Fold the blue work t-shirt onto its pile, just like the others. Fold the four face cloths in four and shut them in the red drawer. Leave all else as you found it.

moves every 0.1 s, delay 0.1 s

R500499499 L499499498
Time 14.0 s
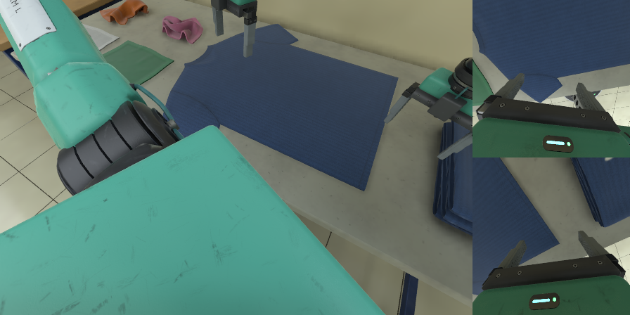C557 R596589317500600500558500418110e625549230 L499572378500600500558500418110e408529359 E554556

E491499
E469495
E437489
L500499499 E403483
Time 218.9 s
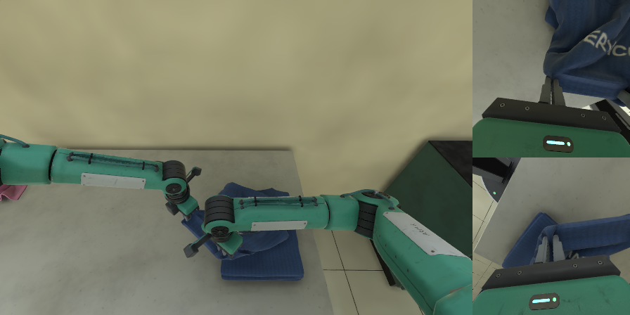C546 R490668309500600500426500567008e582618309 L457668338501600499574499433004e379571312 E500546

R482501492500512500500 L496500508501512501500
R482501494500512499500 L496500508500512500500
R482502494500512500500 L497499507500512500500
R482502494500512500500 L497499507501513500500
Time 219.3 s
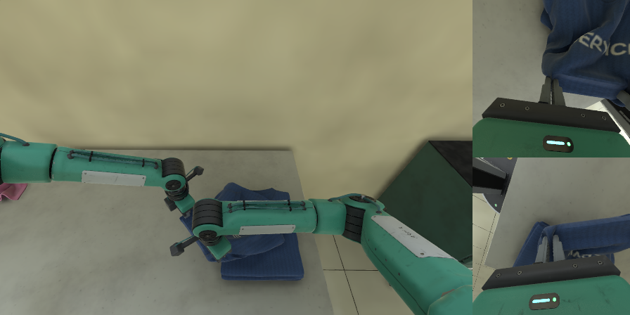C546 R483668307500600500436500577008e576620308 L456669341501600499564499423004e379571312 E500546

R482502494500513500500 L497500506501513501500
R482501494500512500500 L497500506501512501500
R482502494500512500500 L497500505501511500500
R481502495500511500500 L496501504501511500500e502496502
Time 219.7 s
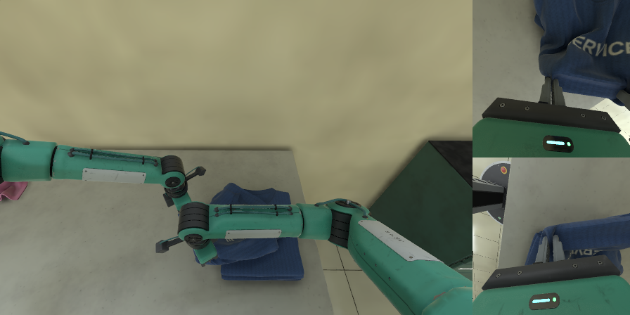C546 R474669306500600500453500588008e566624306 L454669344500600500547500412004e379570312 E500546

R481502495500511500500e480504497 L496501504500511500500e502497502
R481502495500511500500 L497501504500511500500
R481503496500511501500 L497502503501511500500
R481504495500511501500 L496503503501511500500
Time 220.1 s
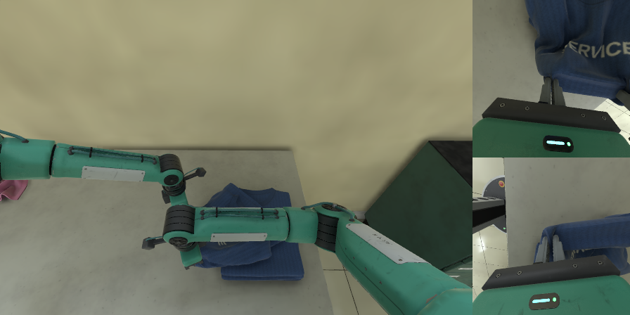C546 R466671305500600500467500594008e558626305 L452670345500600500533500405004e379569312 E500546

R481503496500511500500 L496503502500511500500
R482502496500510500500 L497502502500510500500
R488501497499507500500 L498501501501506501500
hold
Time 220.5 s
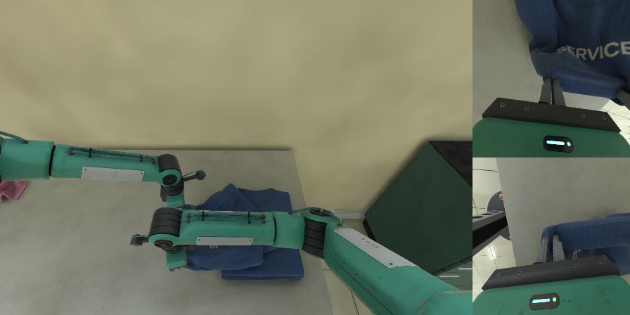C546 R460672305501600500480500598008e552628303 L451671347500600500520500402004e379569312 E500546

hold
R501500497 L502499499500500500500
hold
hold
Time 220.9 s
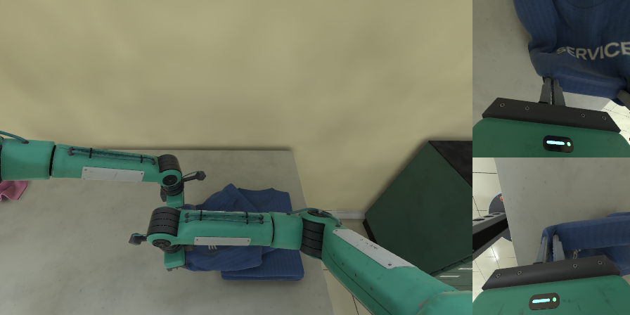C546 R459672305501600500481500598008e551628302 L451671347500600499520499402004e379569312 E500546

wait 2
B501502500
B503510500
B506521500
B510533500
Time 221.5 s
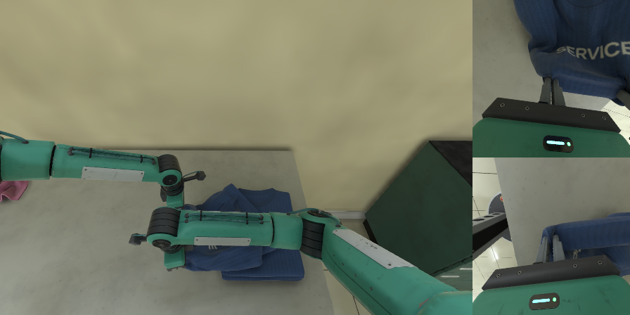C546 R458672305500600500481500598008e548628303 L450671347499600500520500402004e376569313 E500546

B513543500
B515552500
L498500500 B517558500
B519563500
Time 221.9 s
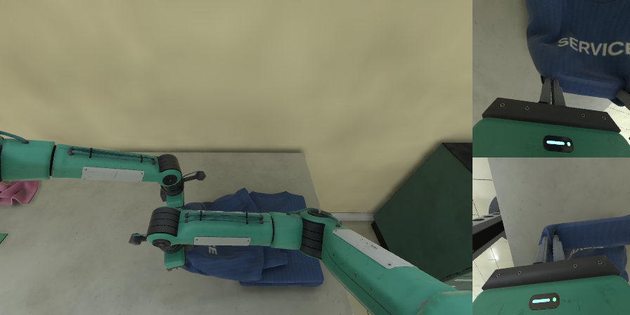C546 R459672305501600500481500598008e547628303 L450672347500600499520499402004e376569313 E500546

B519565500
B519566500
B519564500
B518561500
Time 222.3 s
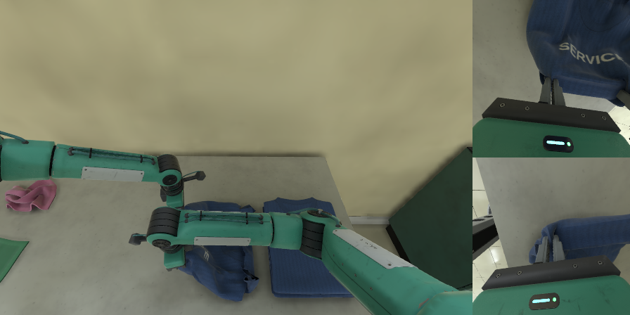C546 R459672305501600500481500598008e548628303 L451672347500600499520499402004e376569313 E500546

B516555500
B514547500
B512538500
B508527500
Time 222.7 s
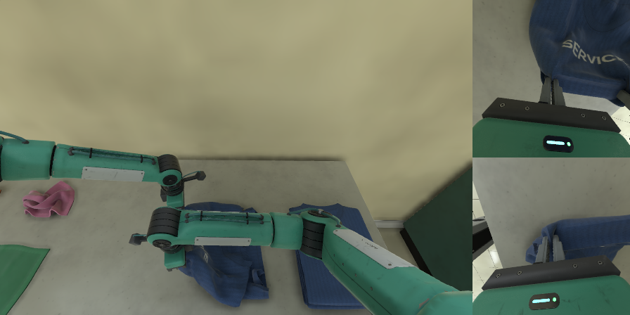C546 R460672304501600500481500598008e553628302 L451672346500600499520499402004e381569312 E500546

B505516500
hold
hold
hold
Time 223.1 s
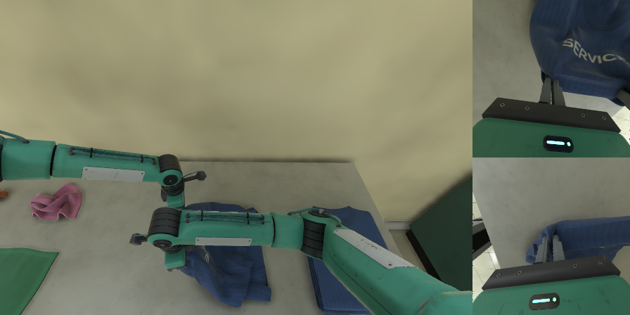C546 R460672304501600500481500598008e553628302 L451672346500600499520499402004e380569312 E500546

hold
hold
R499500499500500500500
R501499499 L501499499
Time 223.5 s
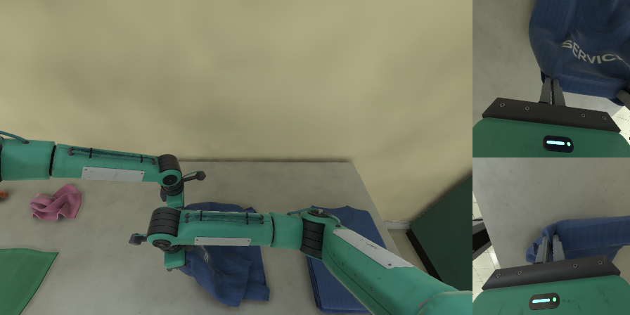C546 R459672305501600500481500598008e551628303 L451671347500600499520499402004e379569312 E500546

hold
hold
hold
hold
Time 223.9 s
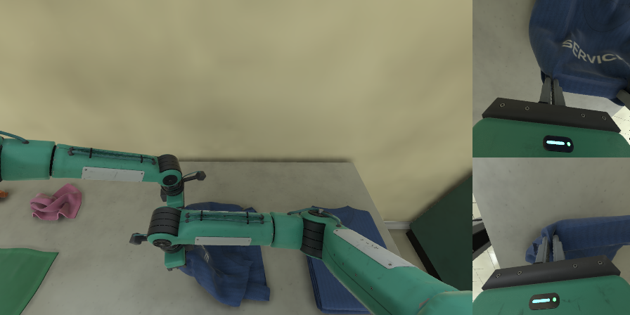C546 R460672305501600500481500598008e551628303 L451671347500600499520500402004e379569312 E500546

hold
hold
hold
Re500490509
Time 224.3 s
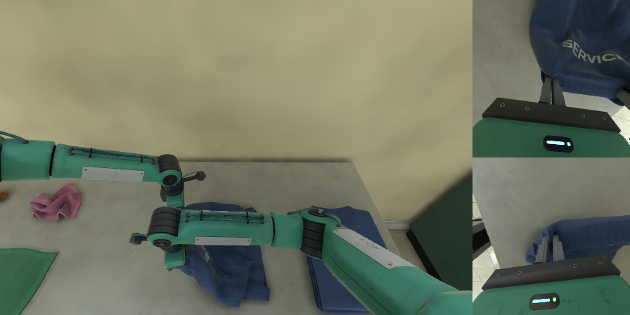C546 R460672305501600500481500598008e552628303 L451671347500600499520500402004e379569312 E500546

Re501480518
Re500474521
Re499474520
R499501498e497476517 L500500499500501500500
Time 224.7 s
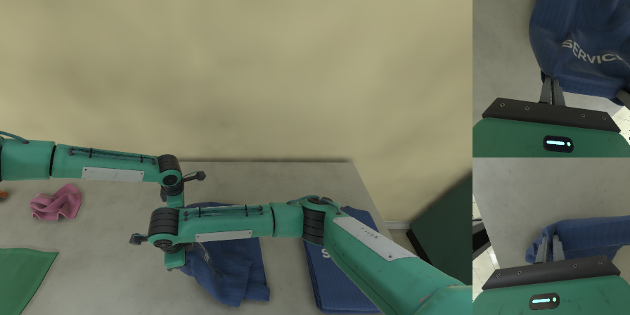C546 R459672305501600500481500598008e552619310 L451672347500600499520499402004e379569312 E500546

R495506498500502500500e493488508 L498506499500502500500
R489511497500504500500 L496512500501503500500
R487514497499505500500 L495516500501504500500
R487515497499504500500 L495515500501505500500
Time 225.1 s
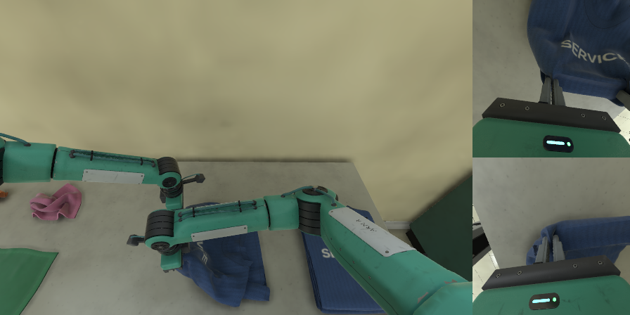C546 R455676304501600500485500599008e547617311 L449676347500600500515500401004e379572312 E500546

R487516498500504501500 L495516499500505500500
R487516498500505501500 L495516500500505500500
R488516497500505500500 L495516500501505500500
R489516498500505500500 L495516500501505500500
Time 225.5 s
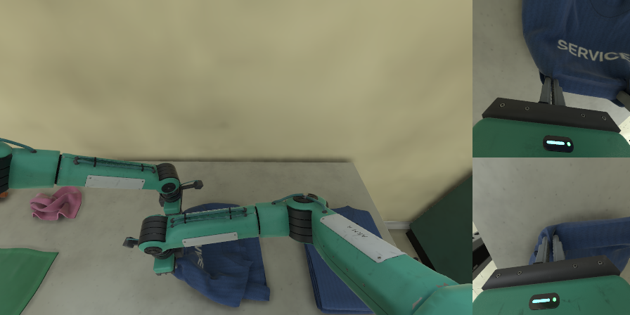C546 R450683304501600500492500600008e542620308 L446683347500600499508499400004e379575311 E500546

R488517498500504501500 L495516500501504500500
R489517498500503501500 L495516500e504508501
R489517498500502500500 L494517500501502500500e504508501
R490518498500502500500 L494517500501503500500
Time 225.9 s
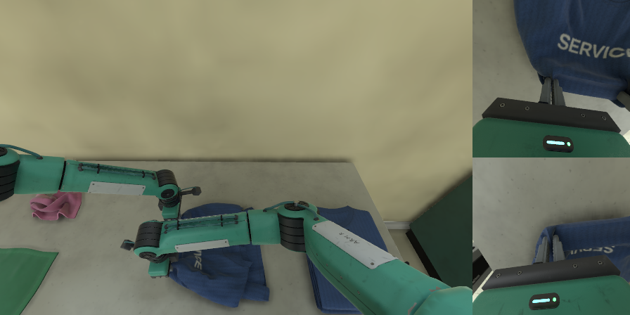C546 R445690305500600500496500600008e537622304 L444691347500600500504500400004e380579311 E500546

R490518498500502500500 L494517500500503500500
R490518499500503501500 L494517500500502500500
R490518499 L493518501501502500500
R492517499499502500500 L494516500501502500500
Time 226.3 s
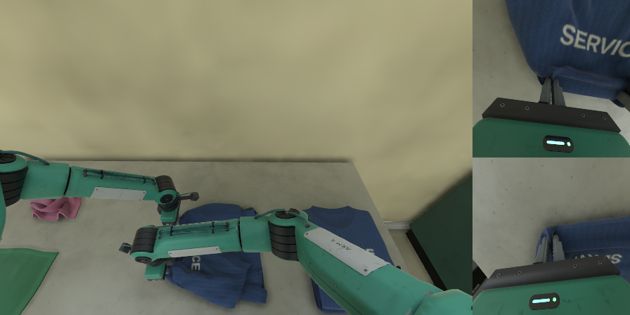C546 R441698305500600500500500600008e532625300 L441698347500600499501499400004e381583311 E500546

R495510498 L497509500
R498503498500501501500
R501500498
hold
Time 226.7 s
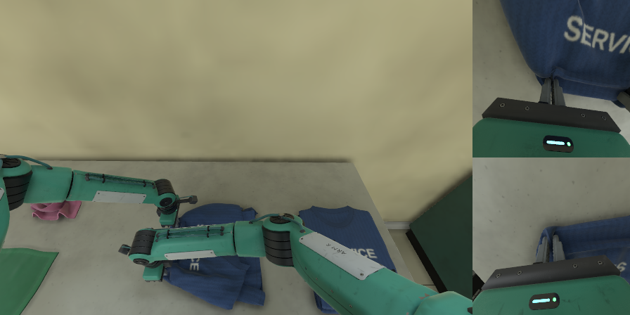C546 R439701305500600500501500600008e530625299 L440701348500600500499500400004e381585311 E500546

hold
hold
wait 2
L501500500
R501500498
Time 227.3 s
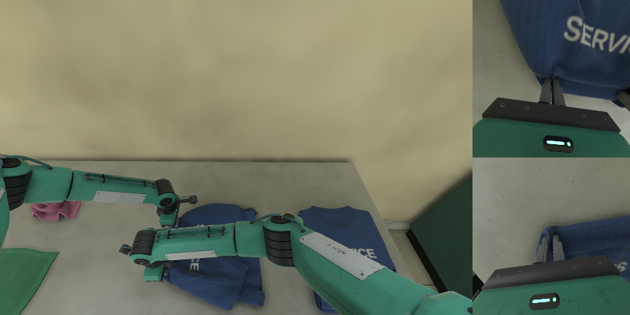C546 R439701305500600500501500600008e530625299 L440701348500600500499500400004e381585311 E500546

R501501498
hold
hold
L501499499500501500510
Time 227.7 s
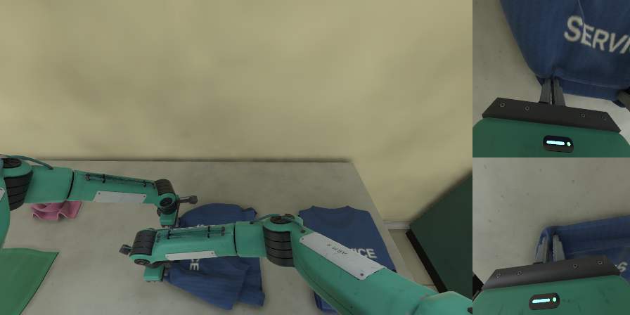C546 R439701305500600500501500600008e530625298 L440701348500600500499500400004e381585311 E500546

R501500498 L501500499500501500505
R501501498
L501499499
hold
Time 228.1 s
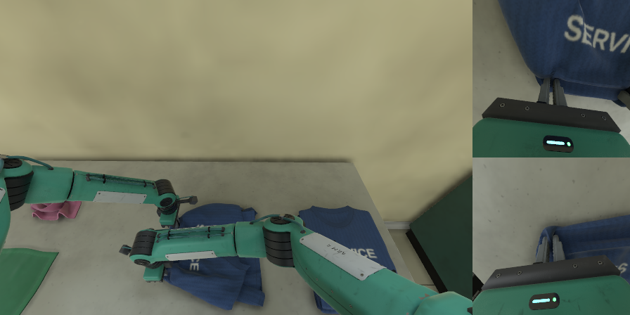C546 R439702305500600500501500600008e530626298 L440701348500600499498499400008e382585311 E500546

L501499500
L501500500
R501500499 L501501499
R501501499
hold
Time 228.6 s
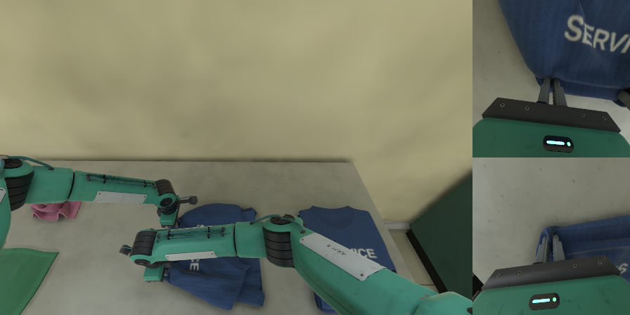C546 R439702305500600500501500600008e530626298 L440702348500600499498499400008e382585311 E500546

hold
L501500500
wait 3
L501500499
R501501498
hold
R501500499
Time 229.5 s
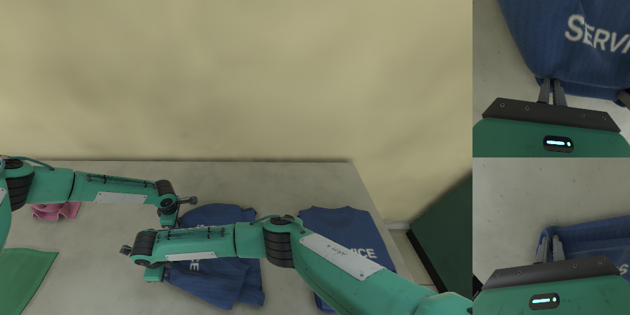C546 R439702305500600500501500600008e530626298 L440702348500600499499499400008e382586311 E500546

L501500500
R501500499500500500508 L500500500501499500508
R501500498 L501500500
R500500497500500500510 L501500501500500500508
R500500496 L501500502
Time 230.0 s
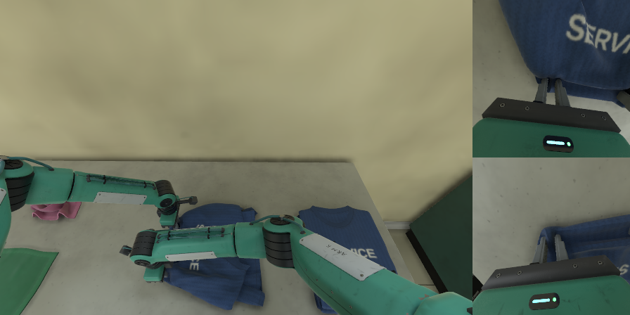C546 R439702305500600500501500600024e530626298 L440702348500600500499500400024e382586311 E500546

R501500494500500500508 L501500504500500500508
R501499493 L501500506
R501499492500500500508 L501499506500500500508
R501499492 L501498506
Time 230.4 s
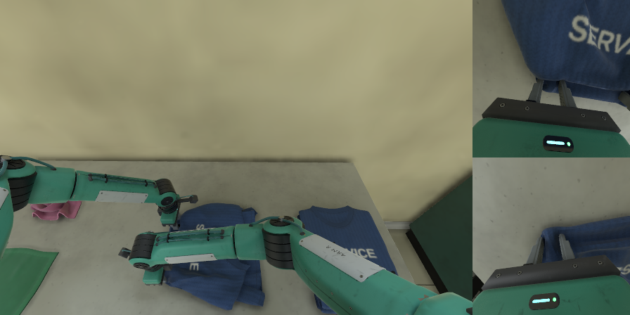C546 R439702303500600500501500600040e530627297 L440703350500600500499500400040e383586311 E500546

R501498493500500500507 L501498505500500500508
R501498494 L501498504
R501498495 L500499503
L500500501501500501500
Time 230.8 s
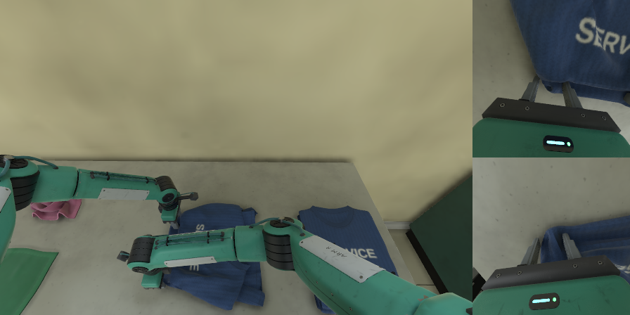C546 R439702300500600500501500600048e530627297 L440702352501600499499499400048e384586311 E500546

hold
L501500499
hold
hold
R501485499 L501485499
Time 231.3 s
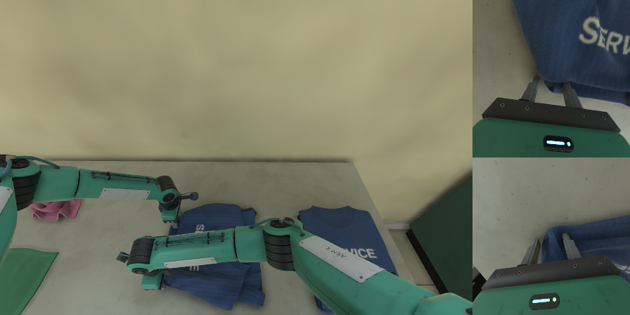C546 R439702300500600500501500600047e530627297 L440703353500600500499500400048e384587312 E500546

R501471499 L501472499
R501467499 L501467500
R501473499 L501473499
R502481499500503500500 L500480499500497500500
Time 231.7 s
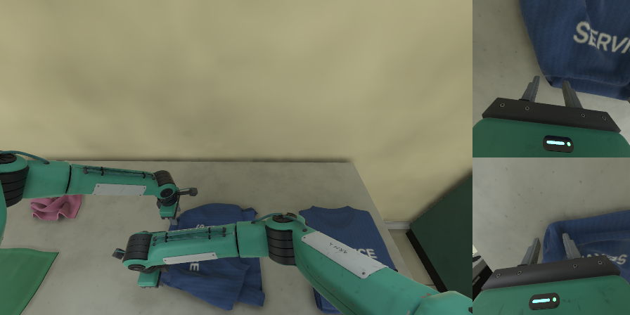C546 R439692300500600500501500600047e531624300 L440693353500600500499500400048e380580311 E500546

R503487500500506500500 L501486499500493500500
R505490500500507500500 L500490500500491500500e499493501
R506490499500507500500 L500490500500492500500e499493501
R508491498500507500500 L500490500500492500500
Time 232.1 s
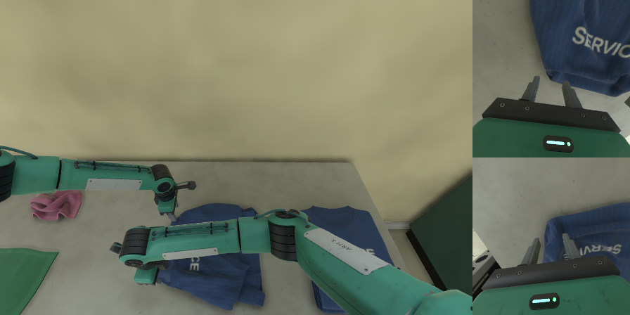C546 R440687300500600500508500600047e533624301 L440688353500600500507500400048e379578310 E500546

R510491498500507500500 L500490500499491500500
R512491498500507500500 L500491501500491500500
R514492498500507500500 L499491502500492500500
R516492497500507500500e514500504 L499491502500492500500
